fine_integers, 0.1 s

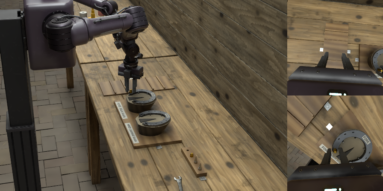R 404 120 97, 0 0 -100, 79 -61 0, 26. L 459 348 169, 43 -1 -90, 0 -100 1, 44. Camera -25 -1727 1029, 23 86 -45, 97 -25 2
40379,11972,9685,28161,13803,-3,2591,45867,34836,16946,30598,41,6846,4369

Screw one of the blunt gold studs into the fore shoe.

40379,12010,9656,24241,19893,-2,2590,45869,34811,16910,30608,37,6840,4369
